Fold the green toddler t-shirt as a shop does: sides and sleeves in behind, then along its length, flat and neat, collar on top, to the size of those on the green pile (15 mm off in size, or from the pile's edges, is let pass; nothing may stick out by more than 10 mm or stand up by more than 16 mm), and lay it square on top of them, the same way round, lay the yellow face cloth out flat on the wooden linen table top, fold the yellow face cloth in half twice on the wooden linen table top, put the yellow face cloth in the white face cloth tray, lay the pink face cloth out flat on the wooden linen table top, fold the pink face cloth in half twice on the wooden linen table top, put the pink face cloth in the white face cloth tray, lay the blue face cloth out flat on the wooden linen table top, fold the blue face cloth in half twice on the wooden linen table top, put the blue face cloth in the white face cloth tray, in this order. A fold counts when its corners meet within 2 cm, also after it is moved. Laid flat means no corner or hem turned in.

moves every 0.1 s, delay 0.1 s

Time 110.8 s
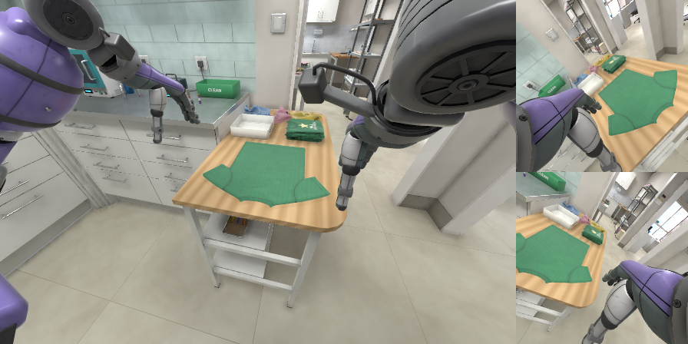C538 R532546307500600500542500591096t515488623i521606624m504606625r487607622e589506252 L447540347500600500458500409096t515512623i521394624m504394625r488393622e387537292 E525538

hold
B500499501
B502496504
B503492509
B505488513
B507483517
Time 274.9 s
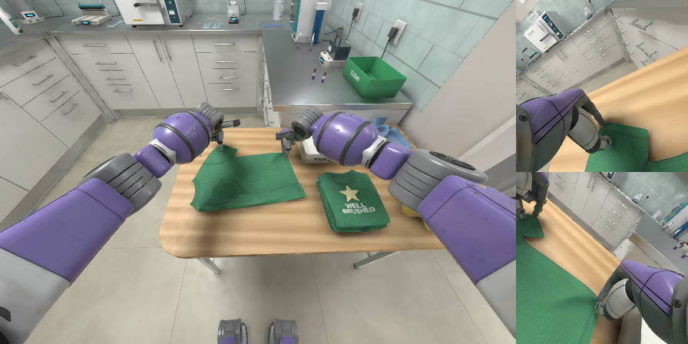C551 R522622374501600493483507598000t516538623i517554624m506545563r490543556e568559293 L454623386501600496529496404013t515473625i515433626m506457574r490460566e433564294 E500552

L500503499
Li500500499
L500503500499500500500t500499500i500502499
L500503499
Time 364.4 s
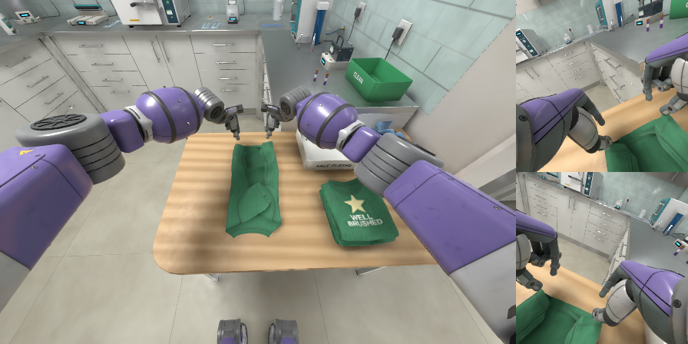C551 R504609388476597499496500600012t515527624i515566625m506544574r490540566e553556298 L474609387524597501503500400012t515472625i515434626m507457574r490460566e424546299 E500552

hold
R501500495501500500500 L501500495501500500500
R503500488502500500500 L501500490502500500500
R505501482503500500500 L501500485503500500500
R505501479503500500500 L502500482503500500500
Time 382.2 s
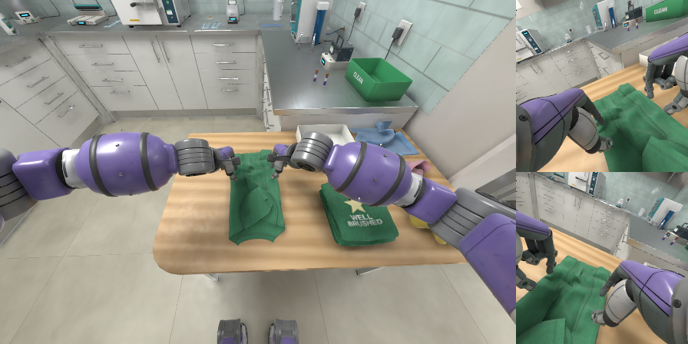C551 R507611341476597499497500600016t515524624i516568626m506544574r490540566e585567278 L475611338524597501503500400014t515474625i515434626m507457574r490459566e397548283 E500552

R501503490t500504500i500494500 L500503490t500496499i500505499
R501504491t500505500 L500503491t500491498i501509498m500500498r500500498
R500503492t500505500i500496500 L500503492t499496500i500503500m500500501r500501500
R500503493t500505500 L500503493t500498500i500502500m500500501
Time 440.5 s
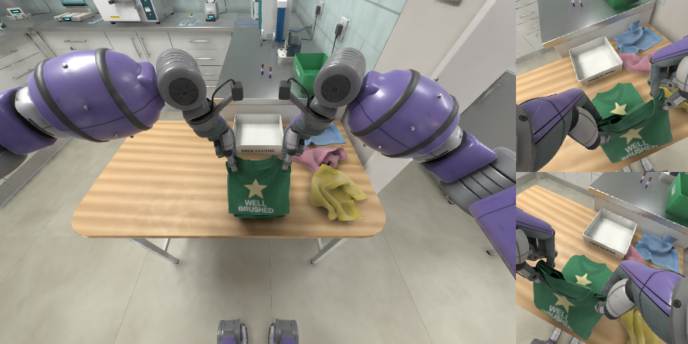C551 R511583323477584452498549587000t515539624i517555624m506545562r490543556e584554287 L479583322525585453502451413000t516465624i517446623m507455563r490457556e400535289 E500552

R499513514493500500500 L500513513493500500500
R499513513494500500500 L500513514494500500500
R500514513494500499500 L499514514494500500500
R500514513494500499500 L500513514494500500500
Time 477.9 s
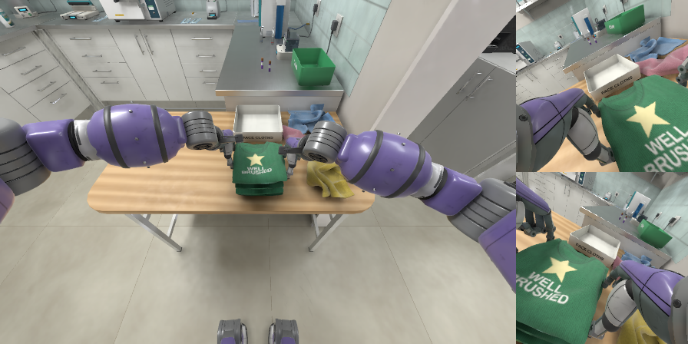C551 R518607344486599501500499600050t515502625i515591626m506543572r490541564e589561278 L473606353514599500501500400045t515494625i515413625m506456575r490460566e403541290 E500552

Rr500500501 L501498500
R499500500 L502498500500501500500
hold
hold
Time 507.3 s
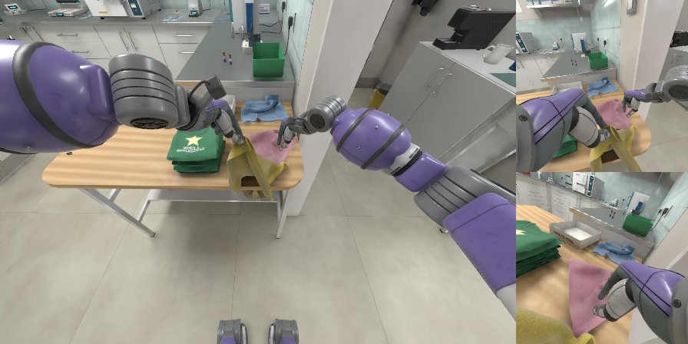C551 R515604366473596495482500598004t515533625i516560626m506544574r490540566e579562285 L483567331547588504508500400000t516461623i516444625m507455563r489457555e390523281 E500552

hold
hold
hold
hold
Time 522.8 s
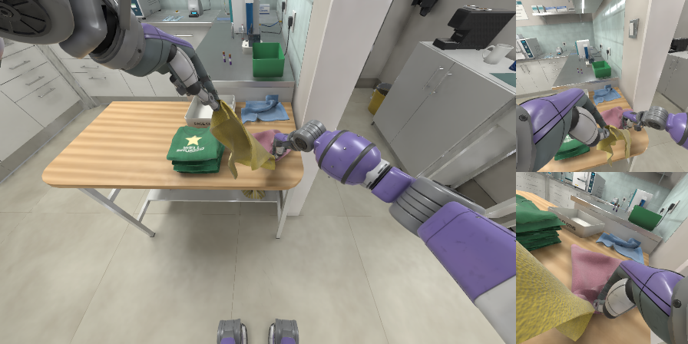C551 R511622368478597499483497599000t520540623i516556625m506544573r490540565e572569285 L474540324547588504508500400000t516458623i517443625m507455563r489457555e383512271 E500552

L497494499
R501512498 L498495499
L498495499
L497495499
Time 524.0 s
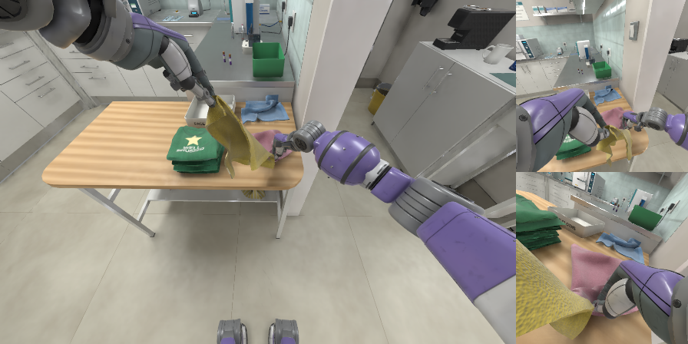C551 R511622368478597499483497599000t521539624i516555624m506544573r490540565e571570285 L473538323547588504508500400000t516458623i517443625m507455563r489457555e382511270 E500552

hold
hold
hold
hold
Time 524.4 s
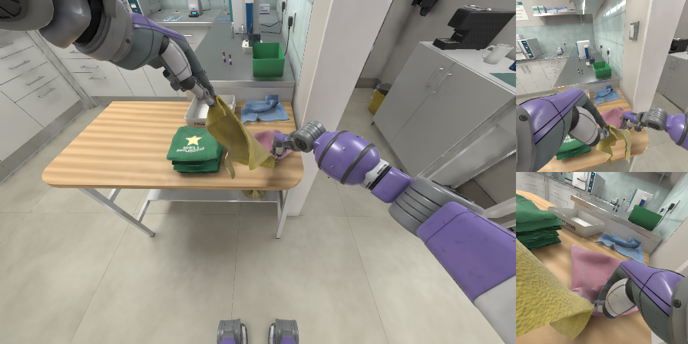C551 R511622368478597499483497599000t521539624i516555624m506544573r490540565e571570285 L473538323547588504508500400000t516458623i517443625m507455563r489457555e382511270 E500552

hold
Lt504470483i506533481
L498497500t504469483i506534481
L497496500
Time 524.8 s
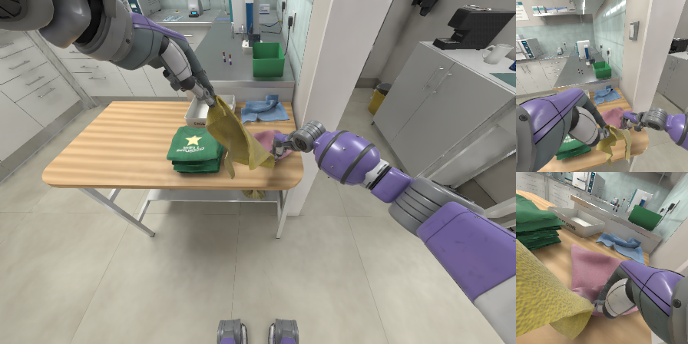C551 R511622368478597499483497599000t521539624i516555624m506544573r490540565e571570285 L473538323547588504508500400000t516458623i517443625m507455563r489457555e382511270 E500552

L496494500i507534480
L495494500t504468482i507535480
L495494501
L494494501
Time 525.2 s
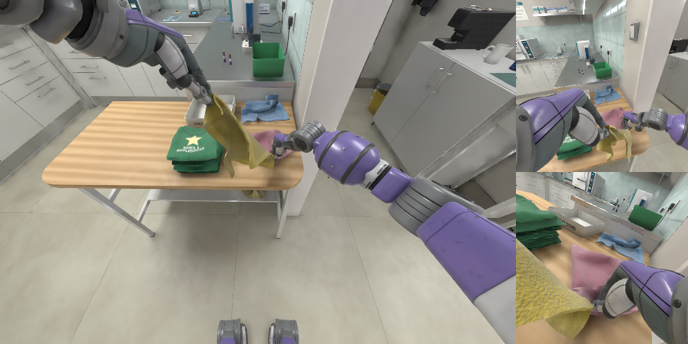C551 R511622368477597499483497599000t522539624i516555624m506544573r490540565e571570285 L472537323547588504508500400000t515459623i516444625m507455563r489457555e382511269 E500552

L495493500
L494493500t505467482
L495493500
L494493500
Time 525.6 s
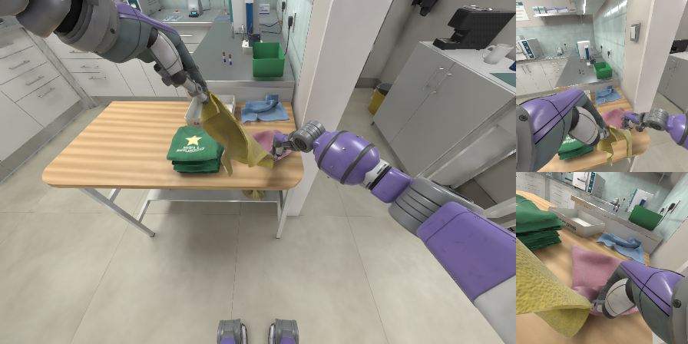C551 R511622368477597499483497599000t523539624i516554624m506544573r490540565e571570285 L470535323547588503507500400000t515459623i516444625m507455563r489457555e381511268 E500552

L495493500
L494493501i508536479
L494492501
L494492500
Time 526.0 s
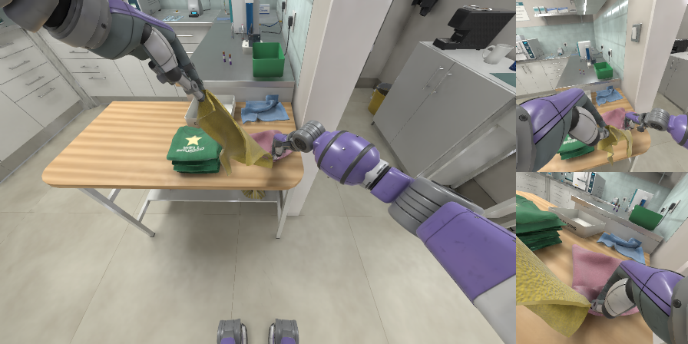C551 R510622368477597499483497599000t524538624i516554624m506544573r490540565e571570285 L469535323547588503507500400000t515458623i516443625m507455563r489457555e381512267 E500552

L495491500
L494491500
L500500500500500500500
hold
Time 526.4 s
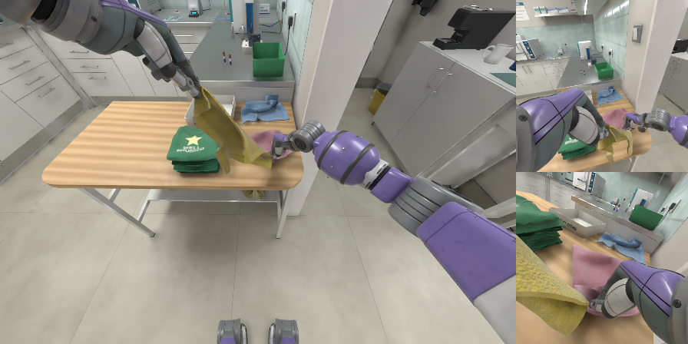C551 R510622368477597499483497598000t525538624i516554624m506544573r490540565e571570285 L467533323547588503508500400000t515458623i516443625m507455563r489457555e380512266 E500552

hold
hold
hold
hold
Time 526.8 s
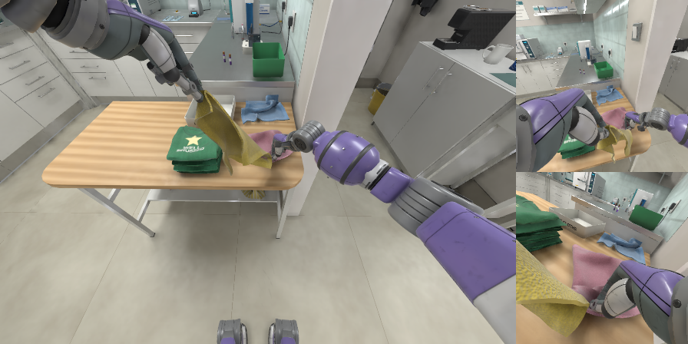C551 R510622368477597499483497598000t525537624i517554624m506544573r490540565e571570285 L468535323547588503507499400000t515458623i516443625m507455563r489457555e380512267 E500552

hold
hold
hold
R505513499
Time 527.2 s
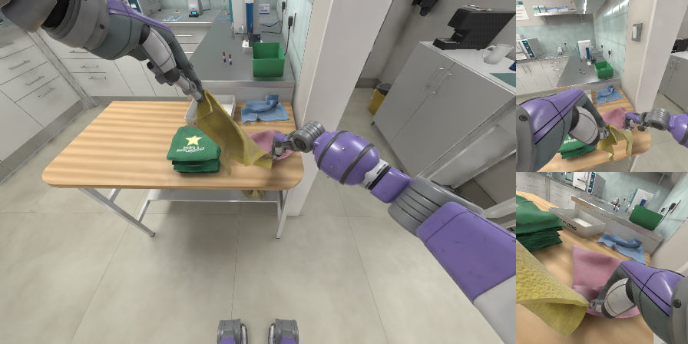C551 R510622368477597499483497598000t525537624i517554624m506544573r490540565e571570285 L468535323547588503507499400000t515458623i516443625m507455563r489457555e380512267 E500552

hold
hold
hold
hold
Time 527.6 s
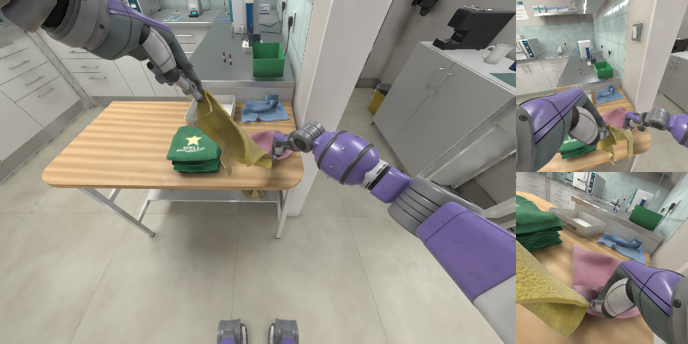C551 R510623368477597499483497598000t525537624i517554624m506544573r490540565e571570285 L468535323547588503507499400000t515458623i516443625m507455563r489457555e380512267 E500552

hold
hold
hold
hold
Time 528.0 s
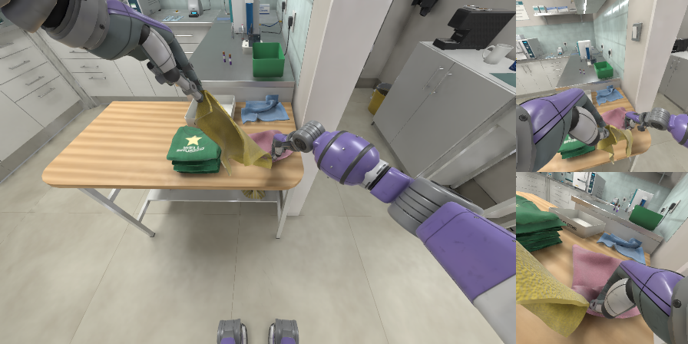C551 R510623368477597499483497598000t525537624i517554624m506544573r490540565e571570285 L468535323547588503507499400000t515458623i516443625m507455563r489457555e380512267 E500552

hold
hold
hold
hold
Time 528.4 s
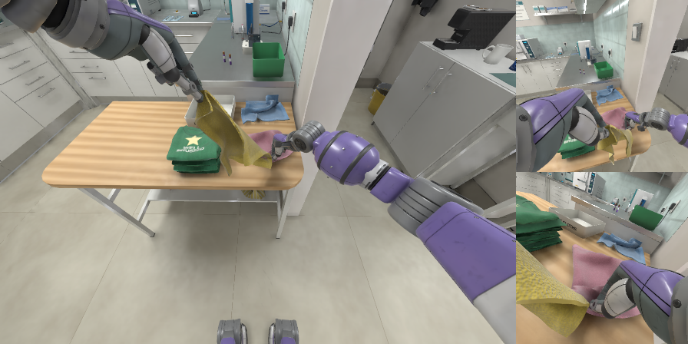C551 R510623368477597499483497598000t525537624i517554624m506544573r490540565e571570285 L468535323547588503507499400000t515458623i516443625m507455563r489457555e380512267 E500552

hold
hold
hold
hold
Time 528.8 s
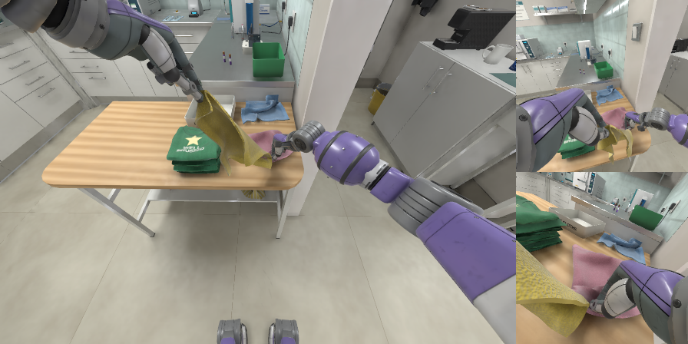C551 R510623368477597499483497598000t525537624i517554624m506544573r490540565e571570285 L468535323547588503507499400000t515458623i516443625m507455563r489457555e380512267 E500552

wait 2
R504515498
R504516498
R504517498
R504518498
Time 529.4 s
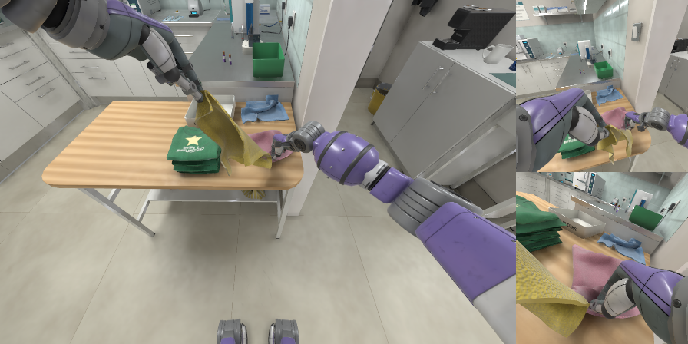C551 R510623368477597499483497598000t525537624i517553624m506544573r490540565e571570285 L468535323547588503507499400000t515458623i516443625m507455563r489457555e380512267 E500552

R504518498
R504519498
hold
hold
hold
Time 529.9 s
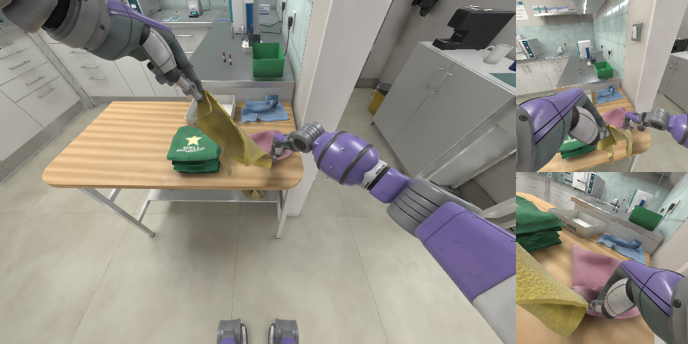C551 R510623369476597499483497598000t525536624i517553623m506544573r490540565e571570285 L468535323547588503507499400000t515458623i516443625m507455563r489457555e380512267 E500552

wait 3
L497494501
L495493501
L494492501
L494492501
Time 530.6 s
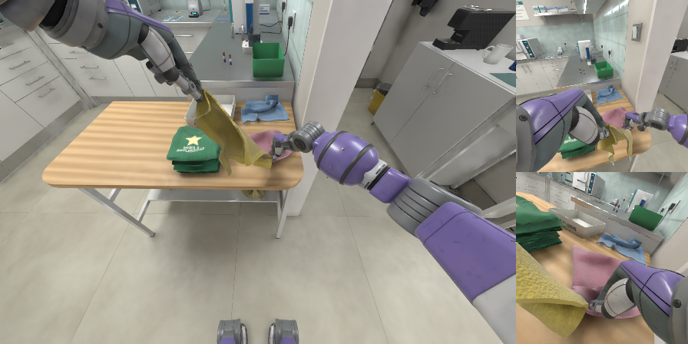C551 R510623369476597499483497598000t526536624i517552623m506544573r490540565e571570285 L468535323547588503507499400000t515458623i516443625m507455563r489457555e380512267 E500552

L495492500
L495491500
L494491500
L494490500
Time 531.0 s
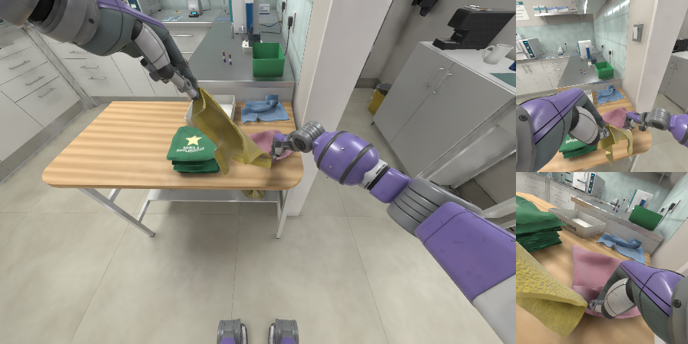C551 R510623368476597499483497598000t526536624i517552623m506544573r490540565e571570285 L466533323547588503507499400000t515458623i516443626m507455563r489457555e379512265 E500552

R504519497 L494490500
L494490500
L493490500
L493489500
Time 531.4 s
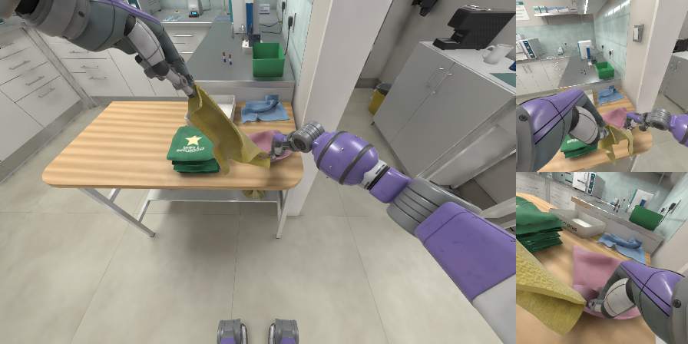C551 R510623368476597499483497598000t528537624i517552623m506544573r490540565e571570285 L465533322547588503507499400000t515458623i516443626m507455563r489457555e379512265 E500552

L493489500
L494489500
L493489500502500499500
L493488500i508538478
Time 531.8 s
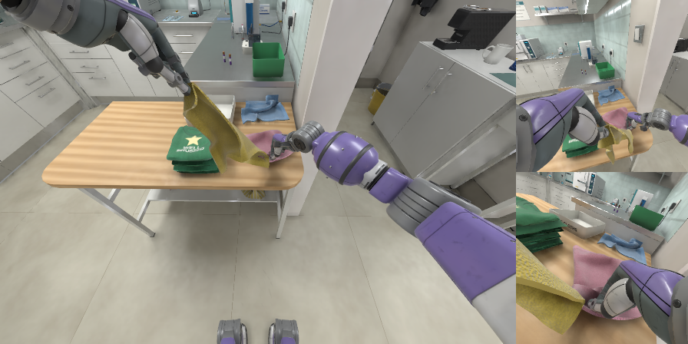C551 R509623368476597499483497598000t529537624i517552623m506544573r490540565e571570285 L464532322547588502507499400000t515457623i516442626m507455563r489457555e378512263 E500552

L500500501500500500500
hold
Lt504469482
hold
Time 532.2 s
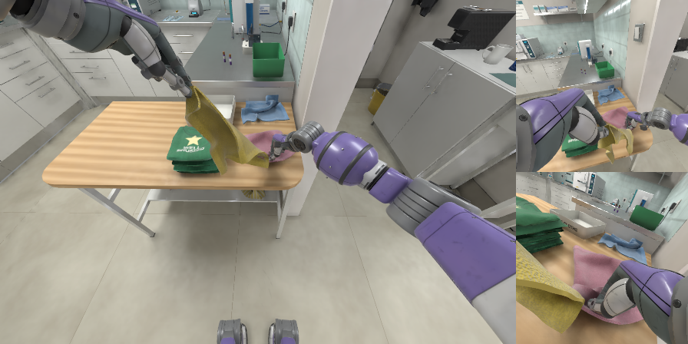C551 R509623368476597499483497598000t530536624i517552623m506544573r490540565e571570285 L464533322547588502507499400000t515456623i516441626m507455563r489457555e378513264 E500552

hold
hold
hold
L498494500
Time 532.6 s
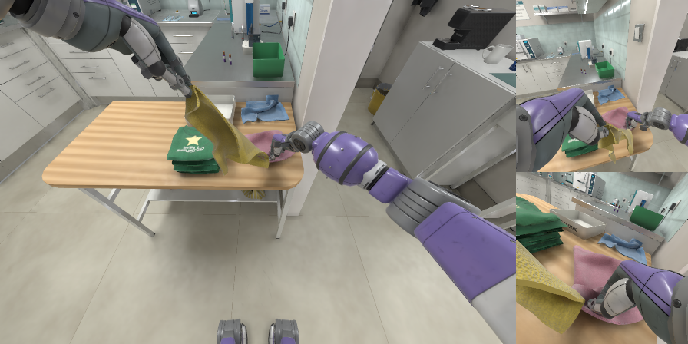C551 R509623368476597499483497598000t530536624i517552623m506544573r490540565e571570285 L464533322547588502507499400000t515456623i516441626m507455563r489457555e378513264 E500552

R507519498
hold
hold
hold
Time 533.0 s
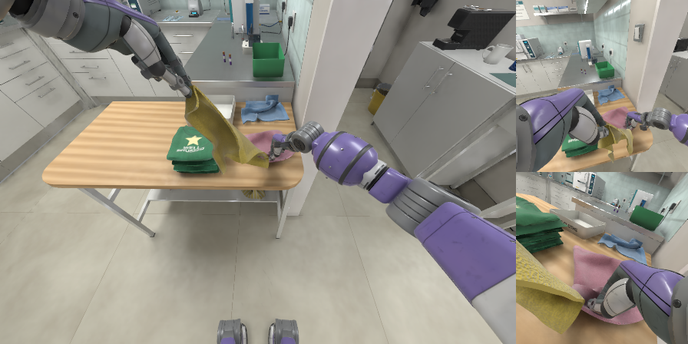C551 R509623368476597499483497598000t530536624i517552623m506544573r490540565e571570285 L464533322547588502507499400000t515456623i516441626m507455563r489457555e378513264 E500552

hold
hold
hold
hold
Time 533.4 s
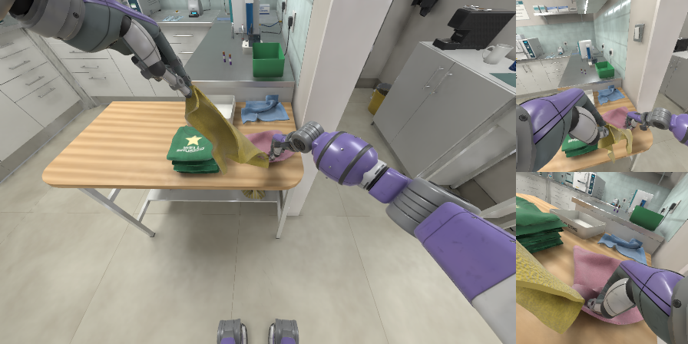C551 R509623368476597499483497598000t530536624i517551623m506544573r490540565e571570285 L464533322547588502507499400000t516456623i516441626m507455563r489457555e378513264 E500552

hold
hold
hold
hold
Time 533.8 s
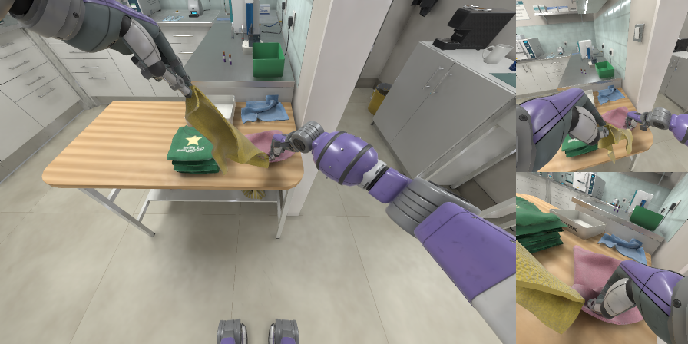C551 R509623368476597499483497598000t530536624i517551623m506544573r490540565e571570285 L464533322547588502507499400000t516456623i516441626m507455563r489457555e378513264 E500552

hold
hold
hold
hold
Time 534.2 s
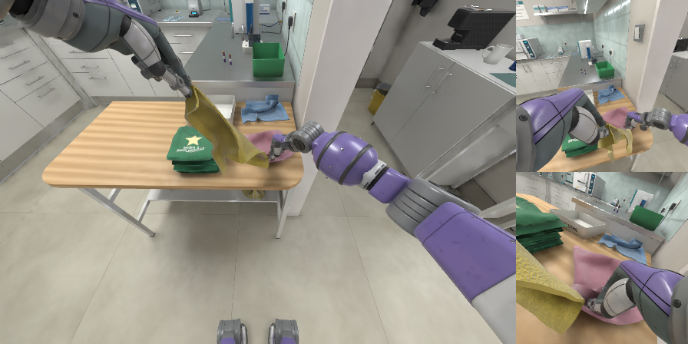C551 R509623368476597499483497598000t530536624i517551623m506544573r490540565e570570285 L464533322547588502507499400000t515456623i516441626m507455563r489457555e378513264 E500552

hold
hold
hold
hold
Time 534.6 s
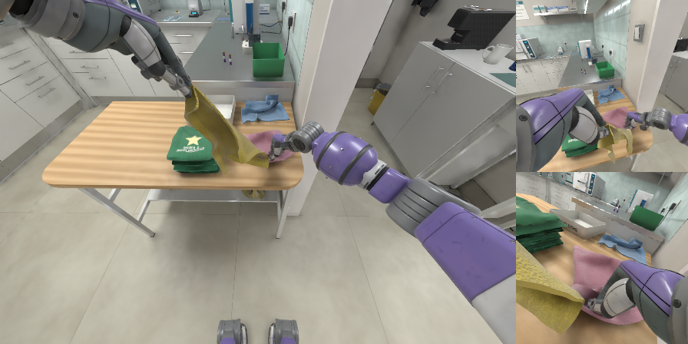C551 R509623368476597499483497598000t530536624i517551623m506544573r490540565e571570285 L464533322547588502507499400000t515456623i516441626m507455563r489457555e378513264 E500552

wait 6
R507521498
R507523498
R506523497
R506524497
hold
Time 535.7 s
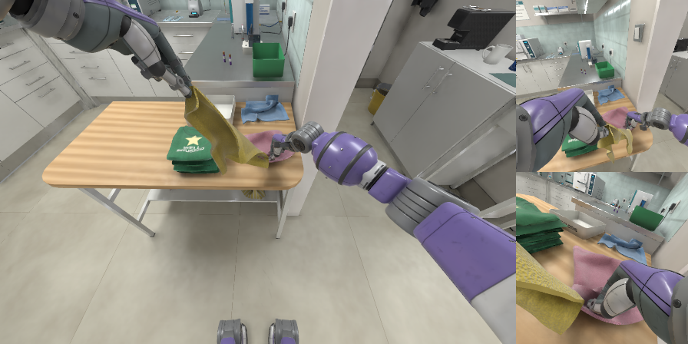C551 R509623369475597499483496598000t530535624i517550623m506544573r490540565e570570285 L464533322547588502507499400000t515456623i516441626m507455563r489457555e378513264 E500552

hold
R506525497
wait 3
L497493502
L497491502502500500500
L496489502504500500500
L496488503505500500500
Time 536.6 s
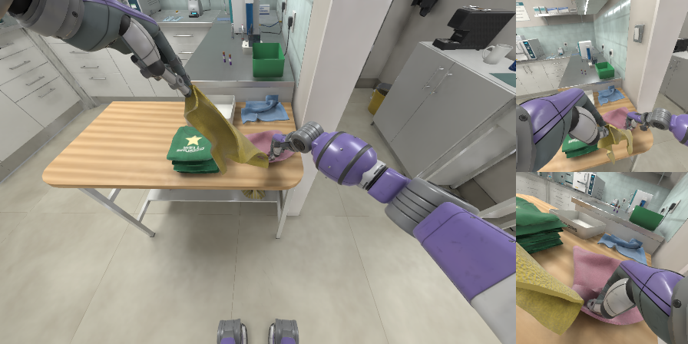C551 R509623369475597499483496598000t530535624i517550623m506544573r490540565e570570285 L464532322546589503507500400000t515456623i516441626m507455563r489457555e378513264 E500552

L495488503505500501500
L495488503505500501500
L495487502505500500500
L495486502505499500500t505469482
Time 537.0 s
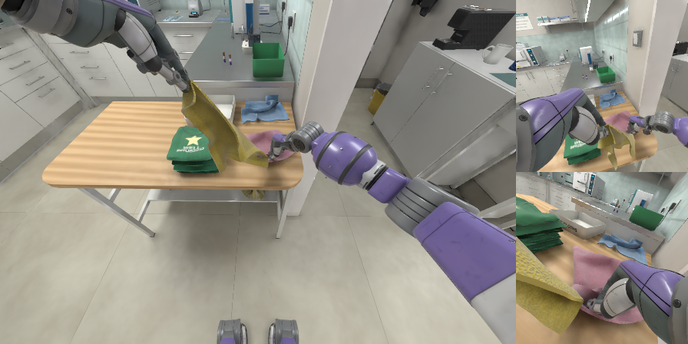C551 R509623369475597499483497598000t531536624i517550623m506544573r490540565e570570285 L463531323545589508506506400000t515456623i516441626m507455563r489457555e378513263 E500552

L495486502505499500500
L495486502505500500500
L494485502505500500500
L494484502505499500500
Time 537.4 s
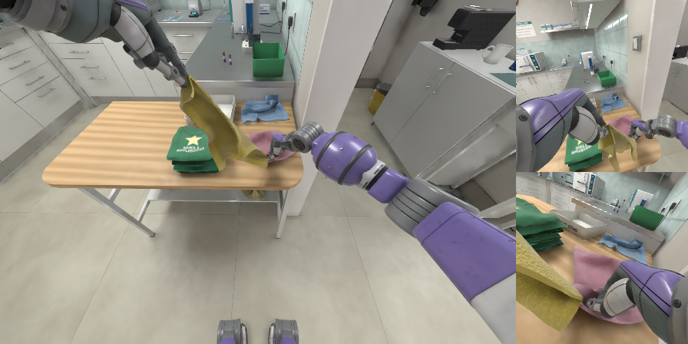C551 R509623369475597499483497598000t532536624i517550622m506544573r490540565e570570285 L463529324545589512506511401000t515456623i516441627m507455563r489457555e377513262 E500552

L494484502505499500500
L494484502505500501500i508540477
L494483502506500501500
L494482502506499500500
